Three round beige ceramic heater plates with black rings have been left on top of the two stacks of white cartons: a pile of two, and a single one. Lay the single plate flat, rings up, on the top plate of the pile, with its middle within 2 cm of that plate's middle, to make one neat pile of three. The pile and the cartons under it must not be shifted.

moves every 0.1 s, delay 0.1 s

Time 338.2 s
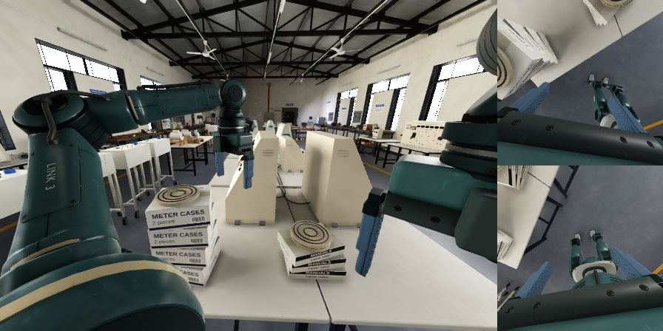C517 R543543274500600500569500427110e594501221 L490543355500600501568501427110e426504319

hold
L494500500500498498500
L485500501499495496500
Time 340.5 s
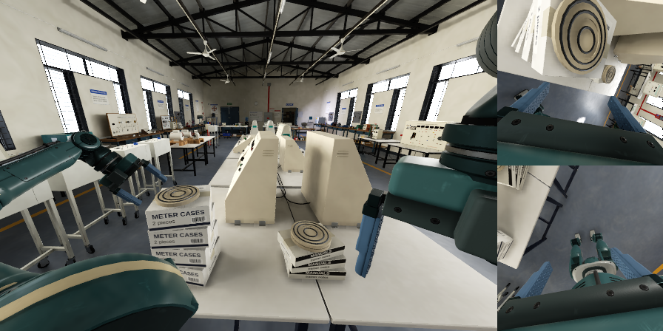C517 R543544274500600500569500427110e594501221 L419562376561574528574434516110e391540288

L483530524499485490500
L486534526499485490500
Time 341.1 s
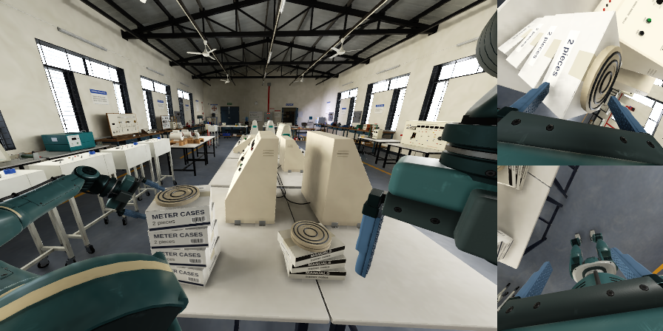C517 R543544274500600500569500427110e594501221 L410580390565562544551422535110e391550292

L500501500500499500500
hold
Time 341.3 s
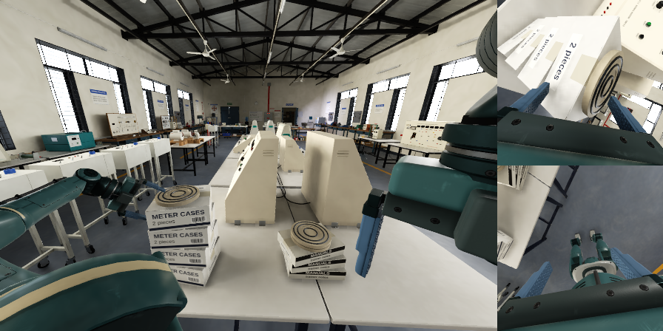C517 R543544274500600500569500427110e594501221 L410581391564562545551422536110e392551293

L500500500
L500504503501500500500
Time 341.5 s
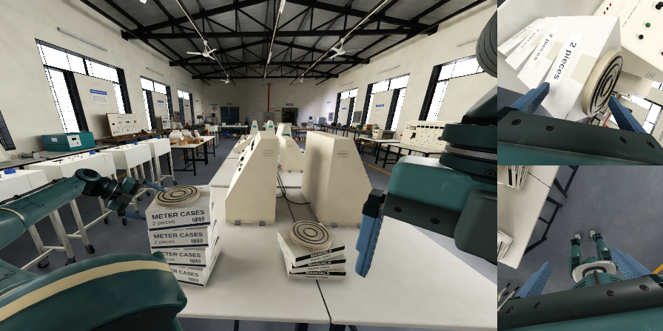C517 R543544274500600500569500427110e594501221 L410581391564562545550421536110e391551293

L502509508502500501500
L502512508502500501500
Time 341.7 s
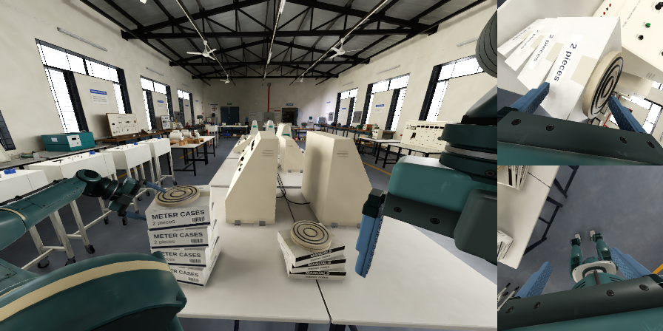C517 R543544274500600500569500427110e594501221 L410582392564562546551421535110e392551293

L501512504501500500500
L500511501
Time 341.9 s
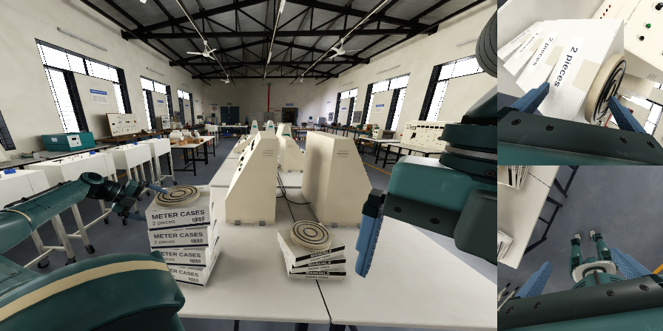C517 R543544274500600500569500427110e594501221 L410585393564561547551421534110e392552295

L500512500
L497512498
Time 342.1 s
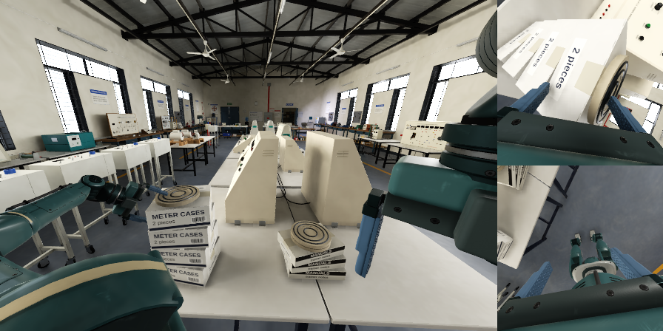C517 R543544275500600500569500427110e594501221 L410586394565560547550420533110e392553295

L492512494
L485511490
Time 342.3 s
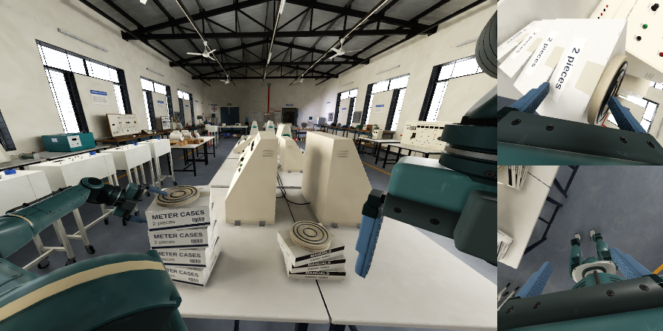C517 R543544275500600500569500427110e594501221 L410587394566558548548419532110e392554295

L479511486
L476511485
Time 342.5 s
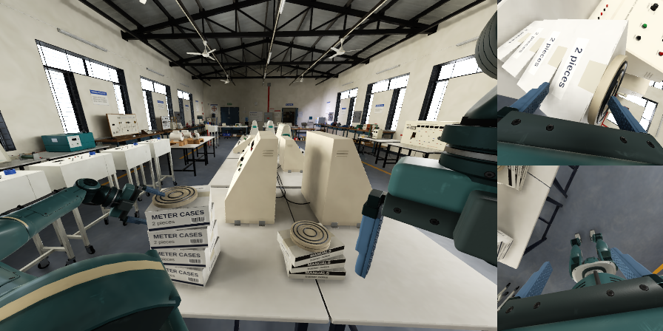C517 R543544275500600500569500427110e594501221 L408587392566558548548418532110e391555294

L475511485
L477511487
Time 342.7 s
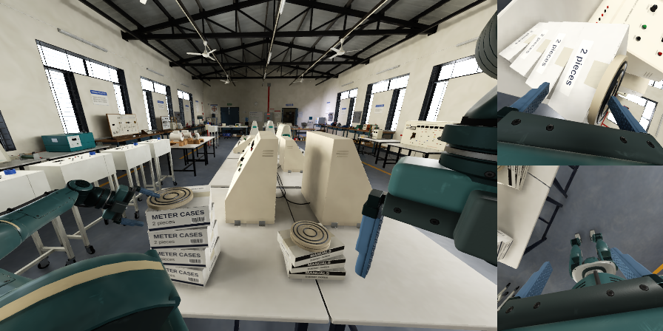C517 R543544275500600500569500427110e594501221 L404587389566558548548418532110e391555292

L480511488
L485511492
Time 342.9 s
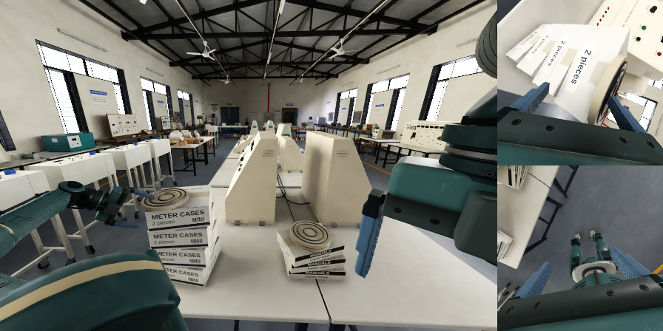C517 R543544275500600500569500427110e594501221 L400587387566558548548418532110e390555291

hold
hold
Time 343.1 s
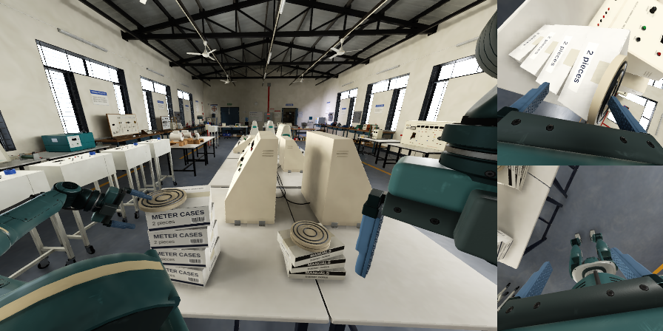C517 R543544275500600500569500427110e594501221 L399587386566558548548418532110e390556290

L493510498
L493502498
L493495498498500503487
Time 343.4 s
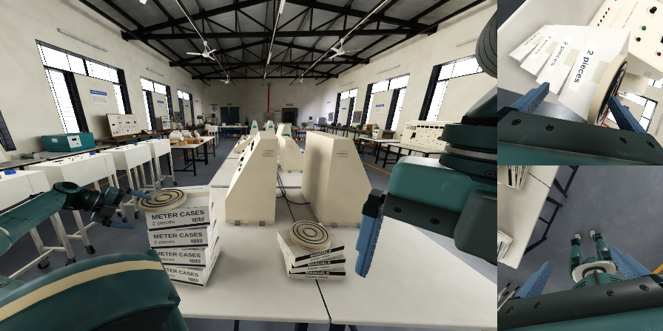C517 R543544275500600500569500427110e594501221 L399587386566558548548418532110e390555290

L498491500502500497500
L504491502507500491477
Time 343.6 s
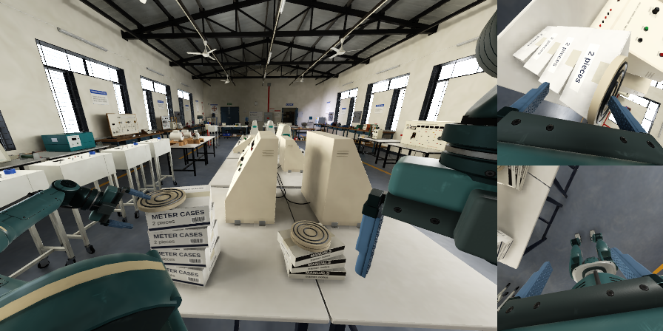C517 R544544274500600500569500427110e594501221 L398586385565559547549420533107e391554290

L506493503509500488500
L506493503509500487483e503527499
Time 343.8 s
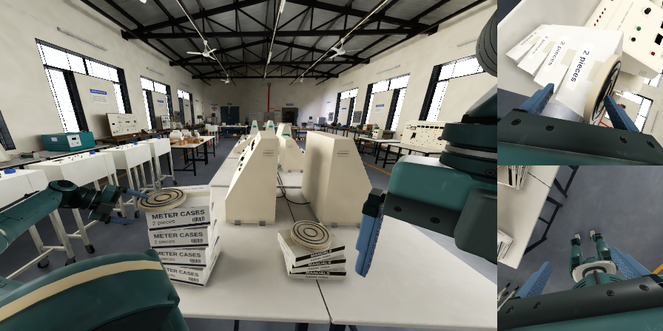C517 R543543274500600500569500427110e594501221 L399584385569553550544415529089e391557289

L505493503509501487500e505529502
L505493503509501487484e507529503
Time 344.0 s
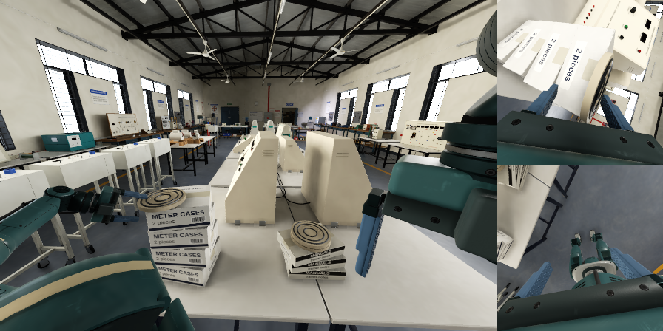C517 R543543274500600500569500427110e594501221 L400582386573542553536409523076e391562289

L505493503509500487500e507526503
L505493502509500487483e509527504
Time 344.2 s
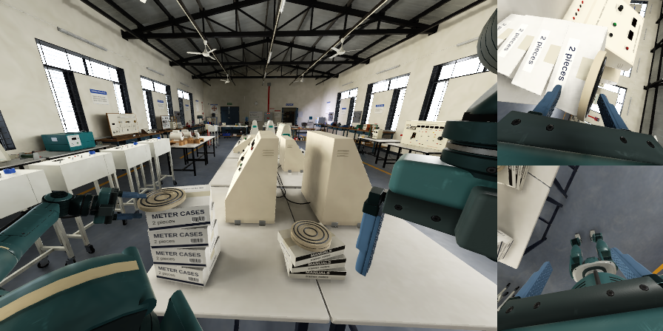C517 R544543275500600500569500427110e594501221 L401581386577531555527405516064e393568290

L504493502509500487500e511527506
L504493502509500488460e511525507
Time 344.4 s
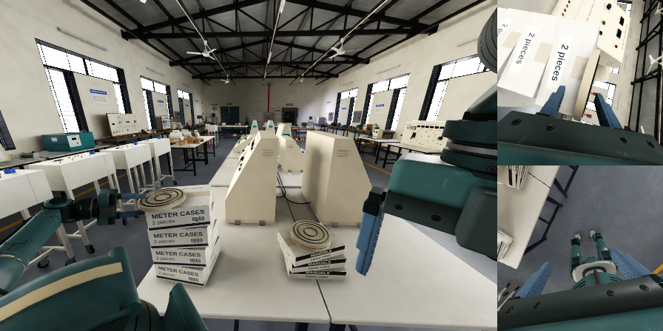C517 R543543275500600500569500427110e594501221 L402579387580519557517402509051e394574290

L504495502507501490460e509517506
L503496501505501492462e507512505
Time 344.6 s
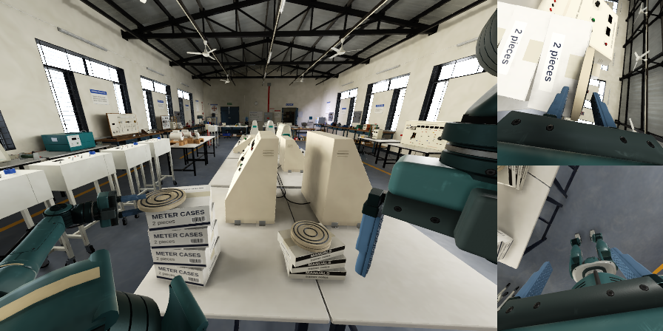C517 R543543274500600500569500427110e594501221 L403578387581508558508400503038e397579292

L501498500503500496500
L500499500
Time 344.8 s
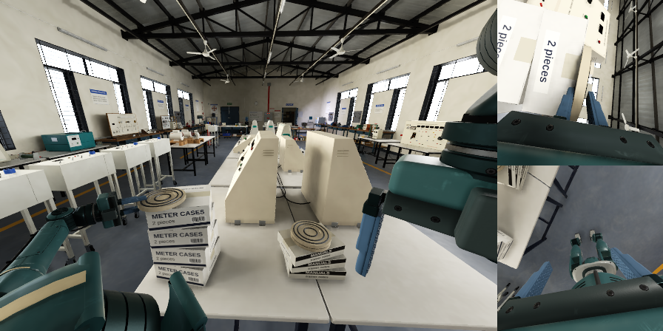C517 R543543274500600500569500427110e594501221 L404577387582501557502400499020e399582293

hold
hold
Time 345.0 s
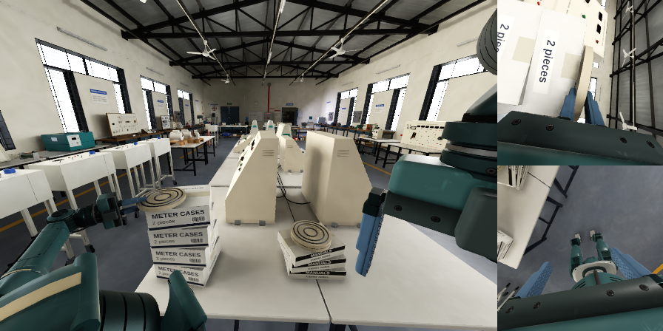C517 R543543274500600500569500427110e594501221 L404578387582499558501400498017e399583293

hold
hold
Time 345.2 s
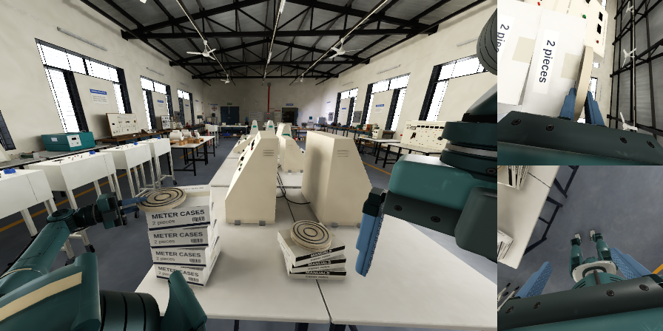C517 R543543274500600500569500427110e594501221 L404577387582500558501400498017e399583293

hold
L500498499
hold
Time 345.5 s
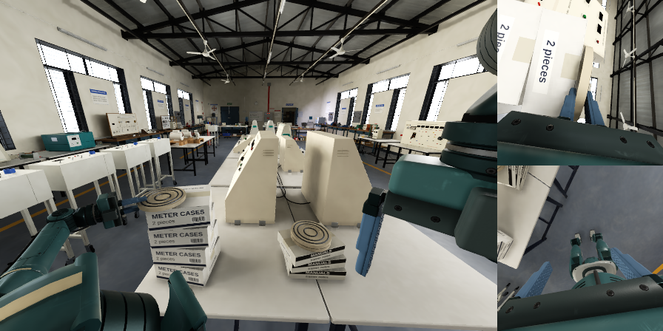C517 R543543274500600500569500427110e594501221 L404577387582500558501400498017e399582293

hold
L501498500
hold
R500498500 L500496500
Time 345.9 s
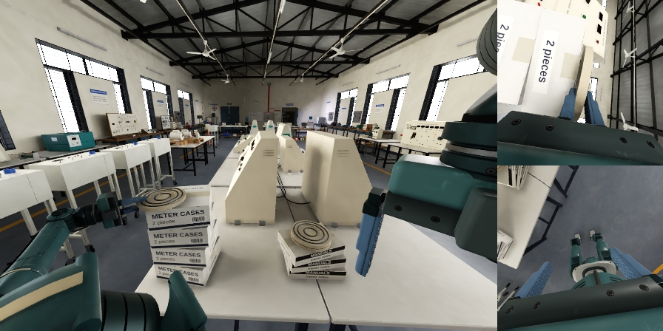C517 R543543274500600500569500427110e594501221 L404577387582500558502400498017e399582292

R500492500e500492500 L500491500e501493501
R500487499e500486500 L500486499e501487501
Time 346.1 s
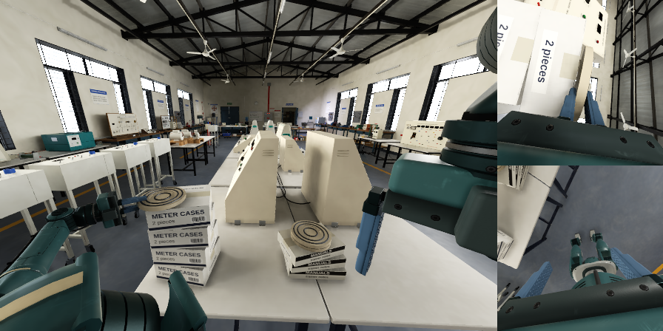C517 R543543275500600500569500427110e594501221 L404577387582500558502400498017e399583292

R500488499e501487500 L501486499e501488500
R501495499e501494500 L500492499e501494500
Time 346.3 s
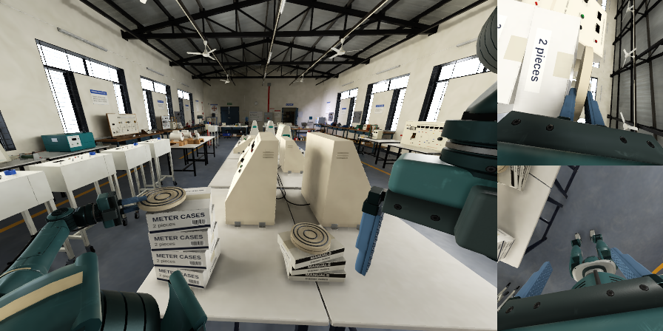C517 R543543274500600500569500427110e594501221 L404577387582500558502400498017e399583293

L500497500501500498500
hold
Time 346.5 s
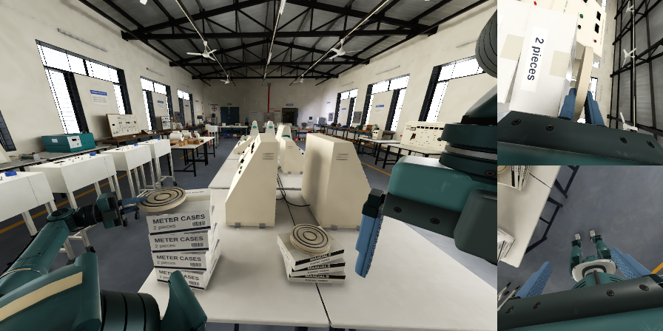C517 R544544274500600500569499427110e594501221 L404577387582500558502400498017e399583293

R500499500
hold
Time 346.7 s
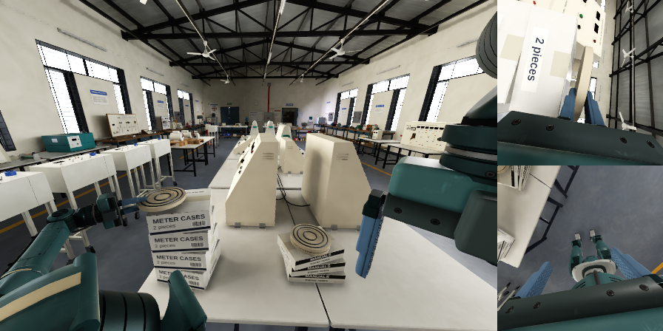C517 R544544274500600500569499427110e594501221 L404577387582499558501400498017e399583293

L501497499
L507490499
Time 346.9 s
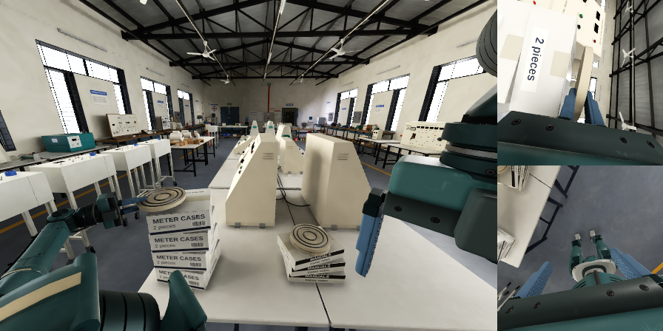C517 R544543275500600500569500427110e594501221 L404577387582499558501400498017e399583293

L516482498500499499500
L528474497
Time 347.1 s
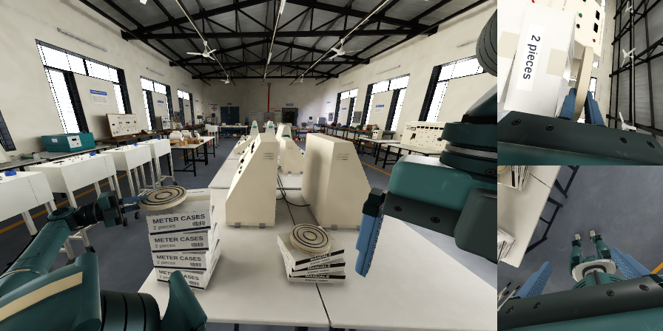C517 R544543275500600500569500427110e594501221 L406575387581499558501400498017e399583292

L537471496501499498500
L544471496501499498500
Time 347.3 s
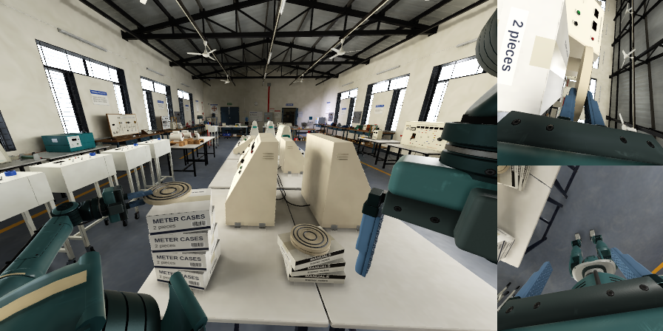C517 R544543275500600500569500427110e594501221 L412569387581500559501400498017e398584288

L547475497
L549479498501500499500
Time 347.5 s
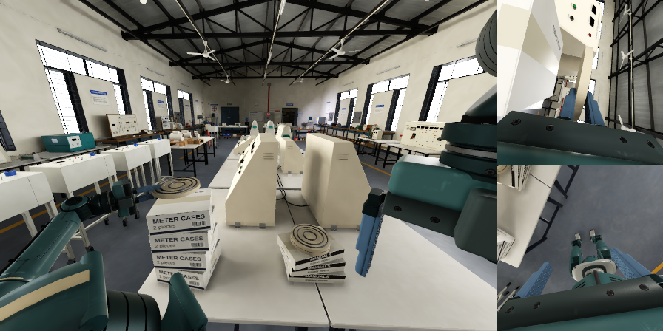C517 R544543275500600500569499427110e594501221 L422563386580499560500400498017e398585285

L549484499
L551488500500500499500
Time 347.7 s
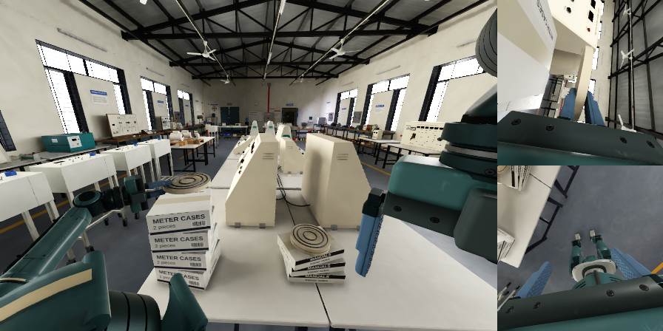C517 R544543275500600500569500427110e594501221 L433559386580499560500400498017e398585284

L551491501
L553494501
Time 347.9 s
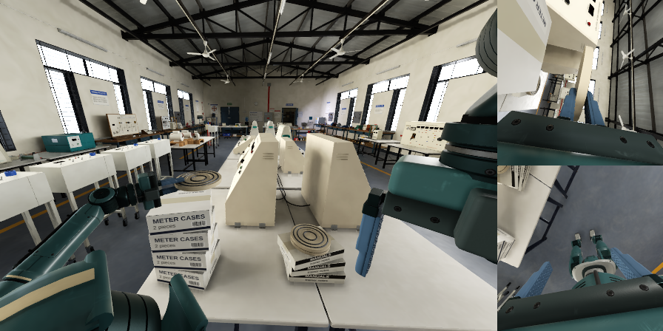C517 R544543275500600500569500427110e594501221 L444557387580499561500400499017e397584283

L552497501
L552500501500500499500
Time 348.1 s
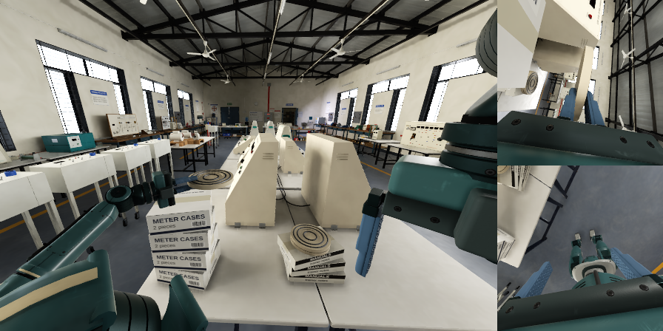C517 R544543275500600500569500427110e594501221 L455556387580499561500400499017e397583285

L552503502500499499500
L551506502
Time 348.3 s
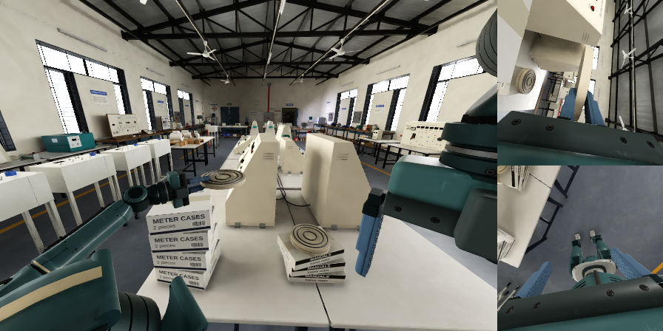C517 R544543275500600500569500427110e594501221 L467557388579499561500400499017e396580288

L550509502501499500500
L549512502500498500500
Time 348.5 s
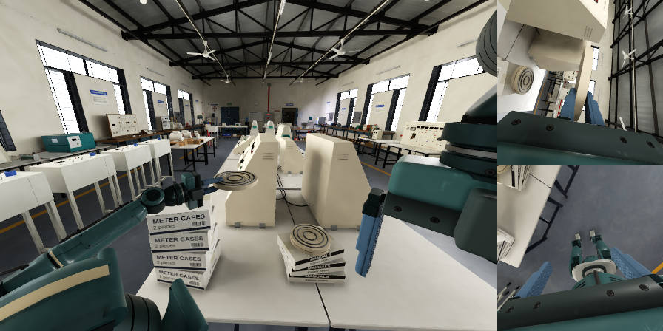C517 R544543275500600500569500427110e594501221 L478558389579499562500400499017e396577292

L549514502500498500500
L549516501501498500500
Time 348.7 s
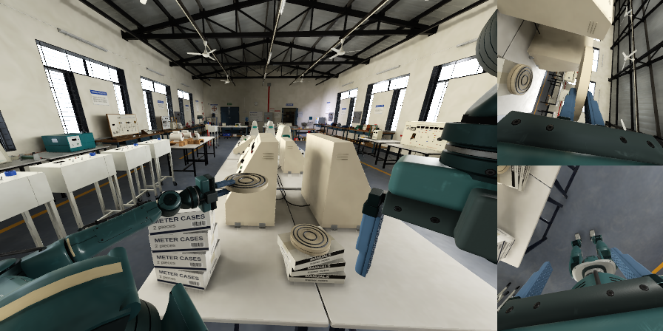C517 R544543275500600500569500427110e594501221 L488561389578499563499400499017e396570297

L548518501501498500500
L548520500500497500500
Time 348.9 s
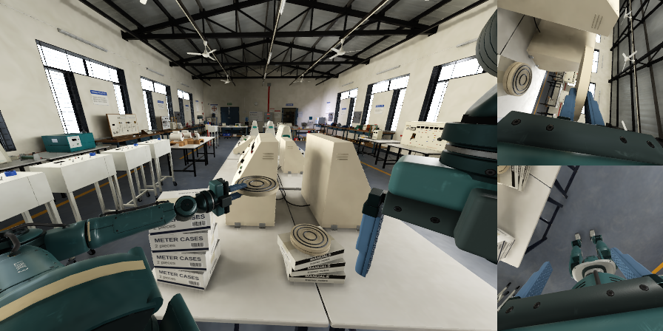C517 R544543275500600500569500427110e594501221 L499565390577499564500400499017e397561306

L547521500500496500500
L546523499501495500500
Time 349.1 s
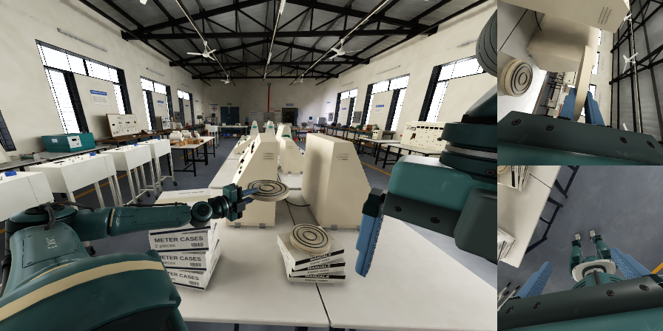C517 R544543275500600500569500427110e594501221 L509570390575500566500400500017e403554316

L544523498501495500500
L542525497501494500500
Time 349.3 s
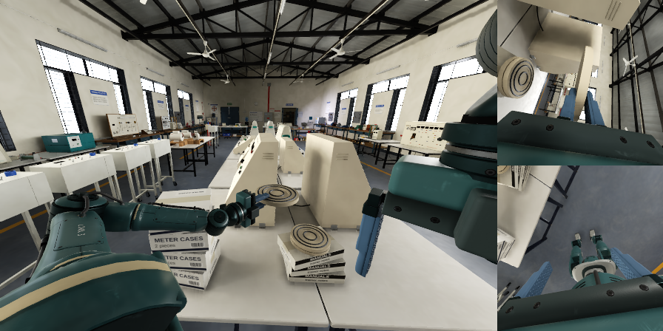C517 R544543275500600500569500427110e594501221 L519575390572500569500400500017e411552325

L541527497501493499500
L541529495501493499500
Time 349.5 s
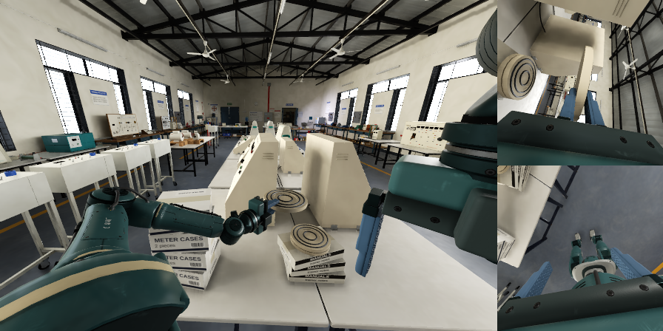C517 R544543275500600500569500427110e594501221 L529581389569500573500400500017e420552334

L539529494501492500500
L537531492501490500500
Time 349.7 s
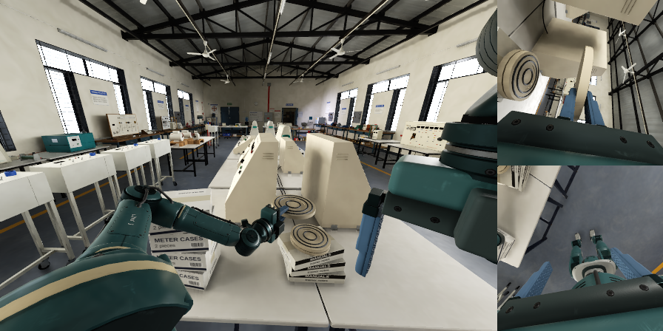C517 R543543275500600500569500427110e594501221 L538588388564500577500400500017e432554341

L535531491501489499500
L535533490501488499500
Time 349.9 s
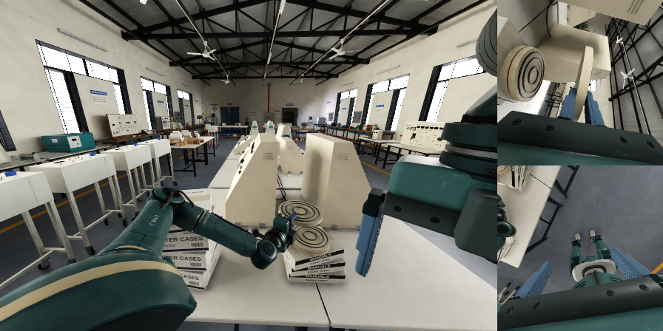C517 R544543275500600500569500427110e594501221 L545595387557500582500400500017e445558345

L532532489501488499500
L527528487501489499500
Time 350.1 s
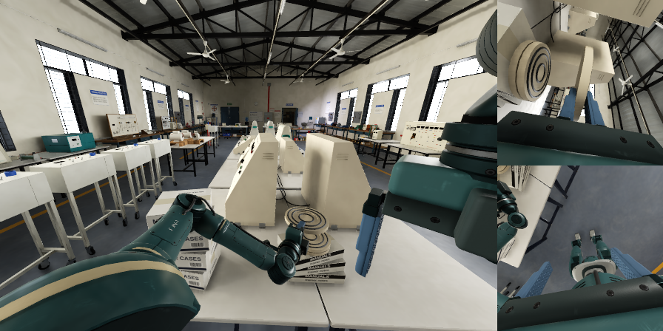C517 R543543275500600500569500427110e594501221 L553603385549500587500400500017e458563347

L519520489501491499500e532529491
L509511494501495500500e514520493
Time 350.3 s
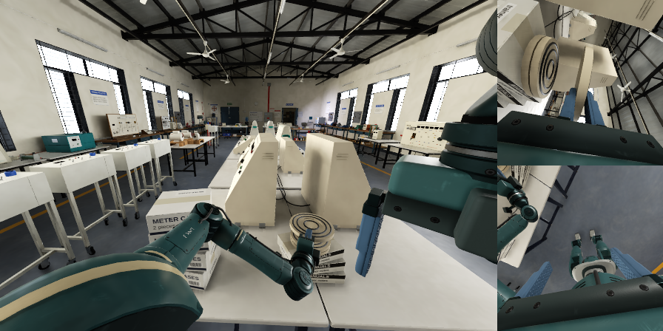C517 R543543275500600500569500427110e594501221 L558609382542500591499400500017e470570346

L502503498e503508497
hold
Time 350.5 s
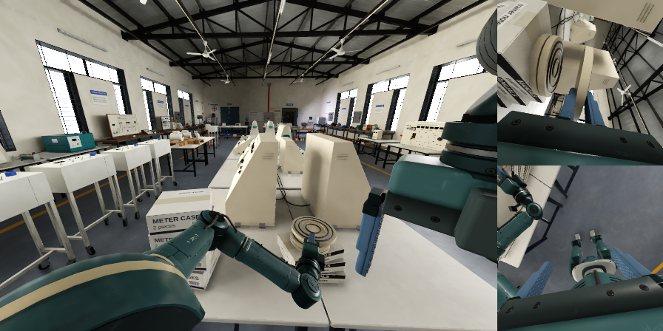C517 R544543275500600500569500427110e594501221 L559611381539500592500400500017e473575344

hold
L500506503e499507498
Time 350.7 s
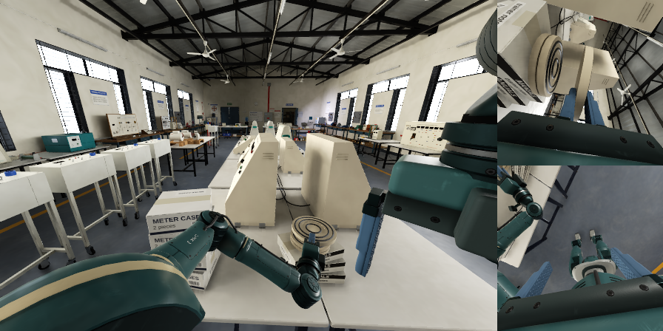C517 R544543275500600500569500427110e594501221 L560611381539500592500400500017e474575344

L500514507502500499500e499515495
L500522510
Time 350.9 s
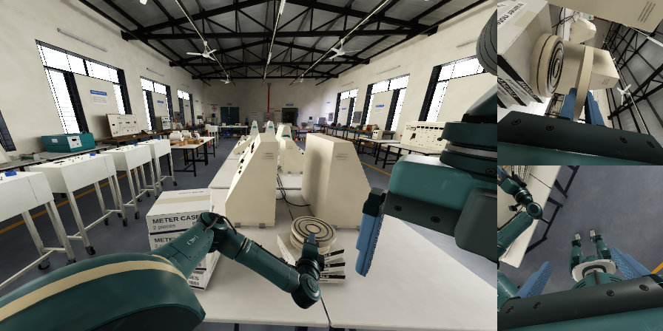C517 R544543275500600500569500427110e594501221 L559613382539500592500400500017e473576344

L501525510
L500522507501500499500
